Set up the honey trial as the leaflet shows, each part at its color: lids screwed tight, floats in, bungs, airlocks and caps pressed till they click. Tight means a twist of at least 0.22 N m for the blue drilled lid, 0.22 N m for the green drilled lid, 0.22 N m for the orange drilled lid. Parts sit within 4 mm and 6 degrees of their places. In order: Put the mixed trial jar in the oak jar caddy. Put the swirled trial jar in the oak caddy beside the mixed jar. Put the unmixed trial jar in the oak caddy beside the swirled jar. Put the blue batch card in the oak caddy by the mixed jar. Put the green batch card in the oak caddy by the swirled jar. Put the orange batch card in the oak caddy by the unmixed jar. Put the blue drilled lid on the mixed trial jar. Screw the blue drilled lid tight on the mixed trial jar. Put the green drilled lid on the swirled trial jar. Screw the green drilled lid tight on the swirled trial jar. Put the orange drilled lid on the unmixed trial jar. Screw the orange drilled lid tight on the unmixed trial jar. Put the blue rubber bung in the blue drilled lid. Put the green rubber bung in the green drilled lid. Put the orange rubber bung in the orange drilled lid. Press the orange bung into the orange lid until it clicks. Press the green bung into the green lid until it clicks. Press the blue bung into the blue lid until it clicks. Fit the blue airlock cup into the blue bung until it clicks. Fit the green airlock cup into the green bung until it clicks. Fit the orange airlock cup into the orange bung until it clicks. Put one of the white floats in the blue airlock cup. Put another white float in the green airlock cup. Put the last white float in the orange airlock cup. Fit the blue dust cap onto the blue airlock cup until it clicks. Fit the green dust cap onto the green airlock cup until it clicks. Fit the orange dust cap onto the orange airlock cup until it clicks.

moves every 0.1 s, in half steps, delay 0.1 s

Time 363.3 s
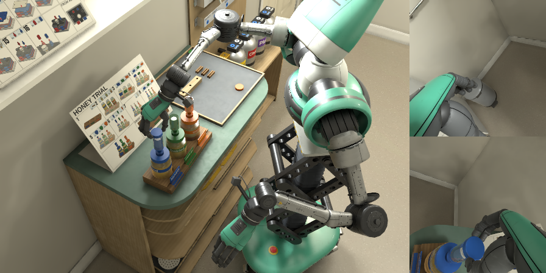C548 R455755485500600500414500450036t515521624i524571625m506572625r490543556l478542551e516705573 L516778390500600500579500561096t515512623i521394624m504394625r488393622l472396602e616759402

R501528502497500500500
R501528502
R498520501
R500512500
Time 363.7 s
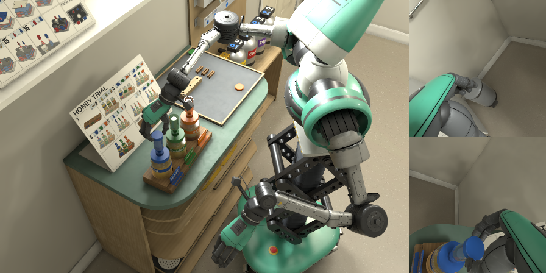C548 R455759485500600499414499450036t515521624i524571625m506572625r490543556l478542551e516707574 L516778390500600500579500561096t515512623i521394624m504394625r488393622l472396602e616759402

hold
Rt500513498
hold
Rt500516497i499492499m500492498
Rt501526493i499487497m500488496l500500501
R500502500t503535488i498482495m500483494
R500508500t503539485i498480494m500481492
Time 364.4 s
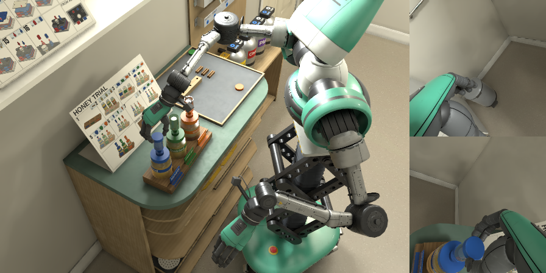C548 R455760485500600499414499450035t515521624i524571625m506571625r490543556l478542551e516708574 L516778390500600500579500561096t515512623i521394624m504394625r488393622l472396602e616759402

R500516500l501500500
R498522501t504540484m499480492
R498526501
R498526501
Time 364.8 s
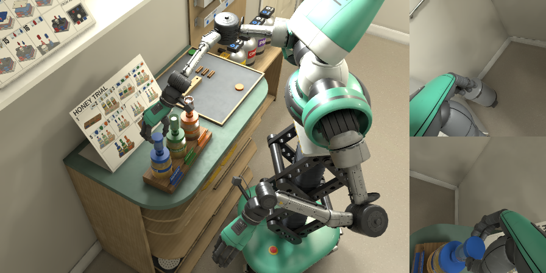C548 R455761485499600498414499450033t515522624i525570625m505571624r490543556l478542551e516708574 L516777390500600500579500561096t515512623i521394624m504394625r488393622l472396602e616759402

hold
R498522504
hold
hold
R497512503
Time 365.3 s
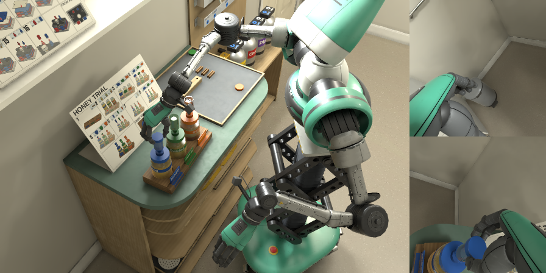C548 R456762485499600498414498450032t516523624i525569625m504571624r490543556l478542551e516709574 L516777390500600500579500561096t515512623i521394624m504394625r488393622l472396602e616759402

R497504503
R497498503
R498492504
R498492504
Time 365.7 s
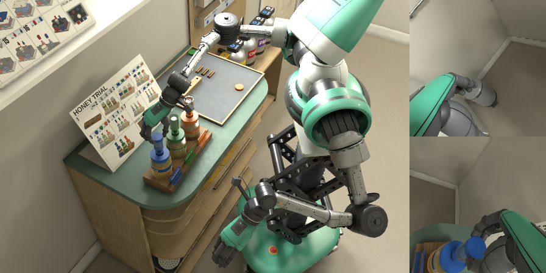C548 R455761485500600499414500450032t515523624i525569625m504571625r490543556l478542551e516708574 L516778390500600500579500561096t515512623i521394624m504394625r488393622l472396602e616759402

R500492500t502532488i497485496m501483494r500501499l500500499
Rt501532489i497486496
Rt502536486i496484495m501481493
R500494500t501529491i497487497m501485495
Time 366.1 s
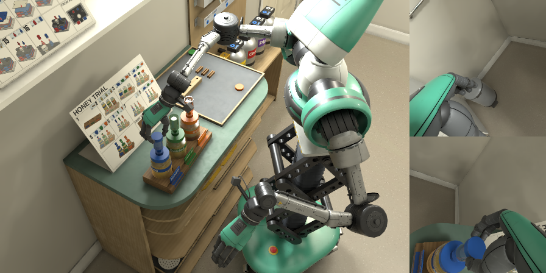C548 R455761485500600499414500450033t515523624i525569625m505572625r490543555l478542550e516708574 L515778390500600500579500561096t515512623i521394624m504394625r488393622l472396602e616759402

Rt501510498i499495499m500495499
Rt501499500i501500500m499500500
Rt501499500i501501500m499501500
Rt500499500i500502500m500502500
Rt500499500i500502500m500502500
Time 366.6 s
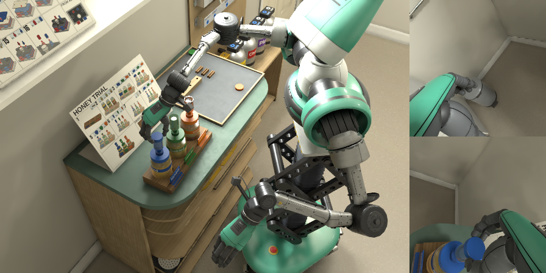C548 R455760485500600499414499450037t516520624i525571625m505573625r490544555l478542550e516708574 L516777390500600500579500561096t515512623i521394624m504394625r488393622l472396602e616759402

Rt500494500i500505500m500505500r500499502l500500501
Rt499491500i499509500m501508500r500498503l500499503
Rt499493500i499507500m501506500r500498507l501498506
Rt500498500m501502500r500499504l501499504
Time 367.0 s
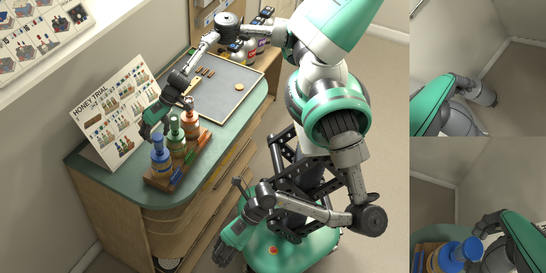C548 R455760485500600499414499450051t515513625i525578625m505580626r490542558l478541552e516708574 L516778390500600500579500561096t515512623i521394624m504394625r488393622l472396602e616759402

Rl501498504
Rr500500502l501498503
Rt500501500l501499503
Rr500500502
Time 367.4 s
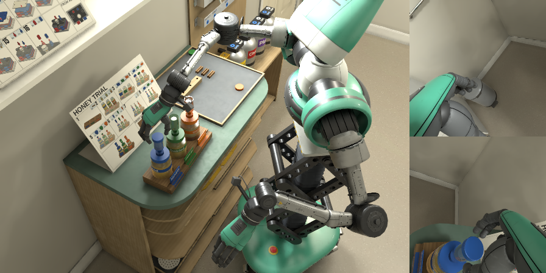C548 R455760485500600499414499450053t515513625i524580625m506580626r490541562l479538558e516708574 L516778390500600500579500561096t515512623i521394624m504394625r488393622l472396602e616759402

Rr500500502
R501496502t500499500i499502500m500502500r500500502l500500501
R501478507e500484503
R500462518500502500500i500501500r500499501e505476517
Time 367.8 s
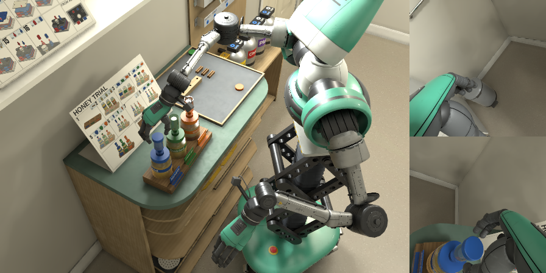C548 R455758486500600499414499450054t515512625i523582625m506582625r490541565l479539559e517707574 L516778390500600500579500561096t515512623i521394624m504394625r488393622l472396602e616759402

R505464546500508500500r500499501e510480542
R513478576500516500500e517486565
R517488605500522500500e527492585
R519494622502526499500e538492595
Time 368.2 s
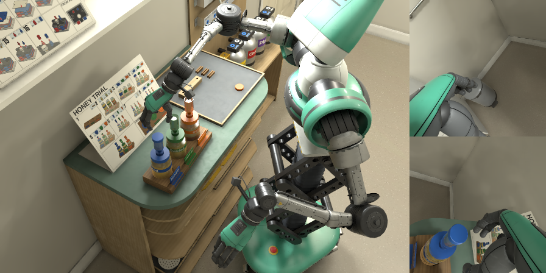C548 R457753501499600499409499459055t515512625i524582625m506582625r490540566l479539560e520703588 L515777390500600500579500561096t515512623i521394624m504394625r488393622l472396602e616759402

R521502628500528497500e544500592
R520502626500530497500e550500587
R521508628502530499500e556500582
R521508628502528499500
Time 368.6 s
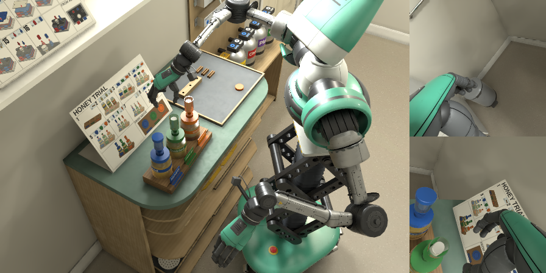C548 R462753528499600499402499480055t515512625i524582625m506582625r490540566l479539560e531703607 L516778390500600500579500561096t515512623i521394624m504394625r488393622l472396602e616759402

R520510629502528499500
R520514629502530499500
R520516626502530499500
R520518626500528497500
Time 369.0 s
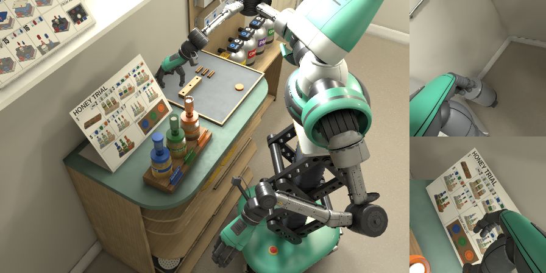C548 R466756556499600499400499502055t515512625i524582625m506582625r490540566l479539560e546706622 L516777390500600500579500561096t515512623i521394624m504394625r488393622l472396602e616759402

R520520626502528499500
R522522625502530499500
R520524623502530499500
R519526625500528500500
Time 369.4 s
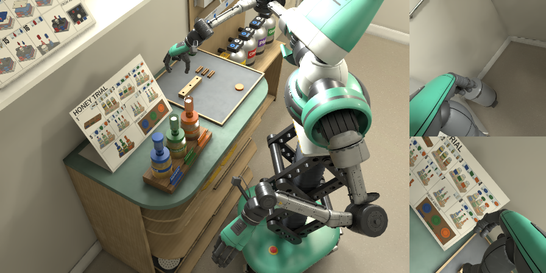C548 R470761583500600499403500524055t515512625i524582625m506582625r490540566l479539560e562709631 L516777390500600500579500561096t515512623i521394624m504394625r488393622l472396602e616759402

R519530622500528500500
R519532622502528499500
R519536622502528499500
R519536622500530500500
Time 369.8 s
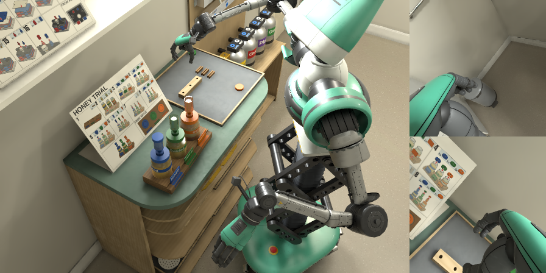C548 R474768610500600499410500544055t515512625i524582625m506582625r490540566l479539560e575710634 L516777390500600500579500561096t515512623i521394624m504394625r488393622l472396602e616759402

R520538620500530500500
R519540619502528499500
R519544619502528499500
R518546617501530502500
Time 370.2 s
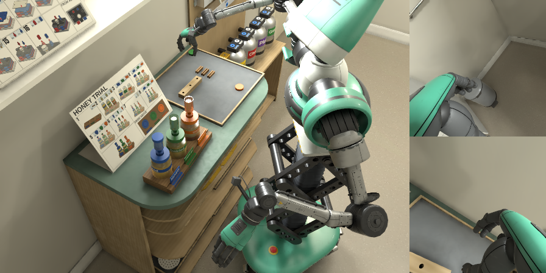C548 R479777636500600499422501562055t515512625i524582625m506582625r490540566l479539560e581711635 L516777390500600500579500561096t515512623i521394624m504394625r488393622l472396602e616759402

R516548616501530502500
R515550614500528500500
R511556613500528500500
R508562610503528500500
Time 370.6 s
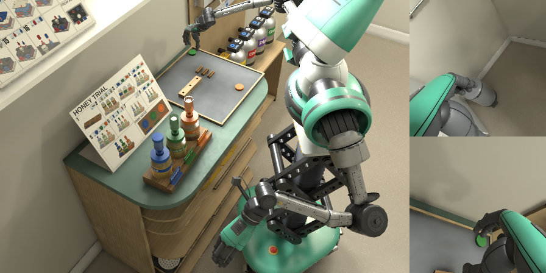C548 R482788662500600499437501578055t515512625i524582625m506582625r490540566l479539560e578712635 L516777390500600500579500561096t515512623i521394624m504394625r488393622l472396602e616759402

R503568604503528500500e444514491
R498570592501526502500e429518483
R490560567501518502500
R489556542
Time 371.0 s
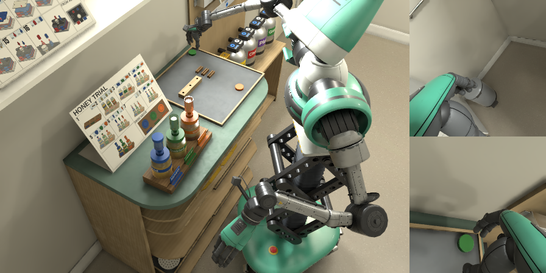C548 R482803681500600499452501588055t515512625i524582625m506582625r490540566l479539560e565716631 L516777390500600500579500561096t515512623i521394624m504394625r488393622l472396602e616759402

R489538521503502500500
R491520508
R494508500501500502500
hold
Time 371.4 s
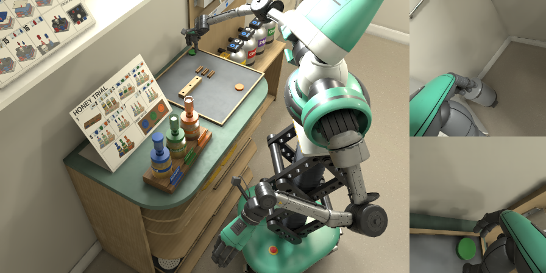C548 R480809684500600500453500588055t515512625i524582625m506582625r490540566l479539560e559720629 L516778390500600500579500561096t515512623i521394624m504394625r488393622l472396602e616759402

hold
hold
R499514498
R499526496
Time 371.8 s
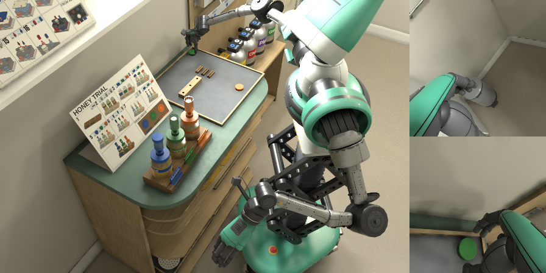C548 R480810684500600500453500588055t515512625i524582625m506582625r490540566l479539560e558720628 L516777390500600500579500561096t515512623i521394624m504394625r488393622l472396602e616759402

R502522490
R507510486
R508504485
R510504484
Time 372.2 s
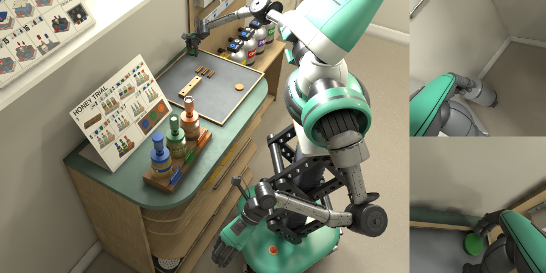C548 R481813682500600500453500588055t515512625i524582625m506582625r490540566l479539560e559721628 L516777390500600500579500561096t515512623i521394624m504394625r488393622l472396602e616759402

R510504484
R508502485
R500496494
R497492505
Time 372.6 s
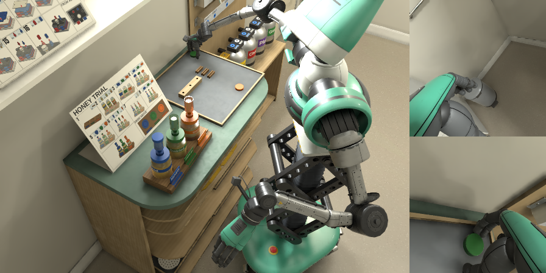C548 R483813679500600500453500588055t515512625i524582625m506582625r490540566l479539560e561720630 L516777390500600500579500561096t515512623i521394624m504394625r488393622l472396602e616759402

R498494507
hold
hold
R498510504
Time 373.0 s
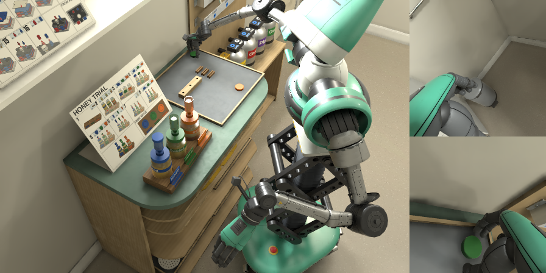C548 R482813680500600500453500588055t515512625i524582625m506582625r490540566l479539560e561720629 L516777390500600500579500561096t515512623i521394624m504394625r488393622l472396602e616759402

R497518505
R498514501
R500504500
hold
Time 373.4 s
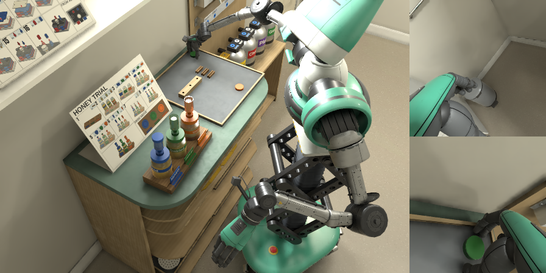C548 R482815681500600500453500588055t515512625i524582625m506582625r490540566l479539560e559721628 L516778390500600500579500561096t515512623i521394624m504394625r488393622l472396602e616759402

hold
Rt500506500i500494500m500494500
Rt500511500i500489500m500489500
Rt500512500i500488500m500488500
Rt500511500i500487500m500488500
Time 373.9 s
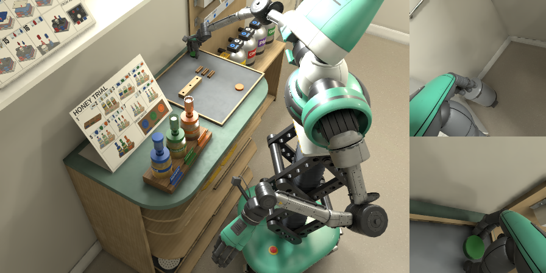C548 R482815681500600500453500588038t515520625i524572626m506573626r490540566l479539560e559721628 L516778390500600500579500561096t515512623i521394624m504394625r488393622l472396602e616759402

Rt500501500i500498500m500495500
Rt500507498i499498499m500498498r500500499l500501499
Rt501515496i498496498m500496497r500500497l501500498
Rt501519495i499493498m500494497l501500497
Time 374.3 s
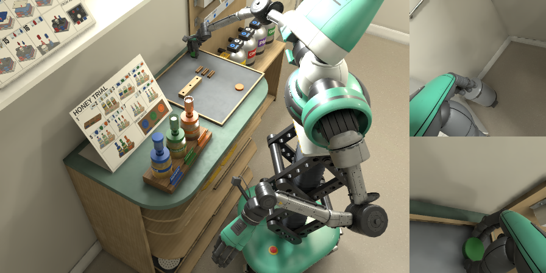C548 R482815681500600500453500588036t515520624i524571625m506571625r490540565l479539559e559721628 L516778390500600500579500561096t515512623i521394624m504394625r488393622l472396602e616759402

Rt501517496r500500497l501500497
Rt501517497i499490498m500491498r500500497
Rr500500497l500500498
Rr500500497l500500498
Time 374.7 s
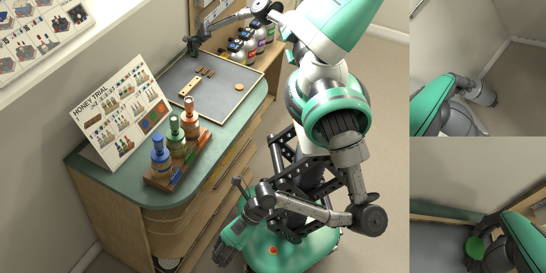C548 R482815681500600500453500588035t515521624i524571625m506571625r490540561l479539555e559721628 L516777390500600500579500561096t515512623i521394624m504394625r488393622l472396602e616759402

hold
R500486500t501517496m500491497r500501497l500501498
R499462498
R498434486500498500500
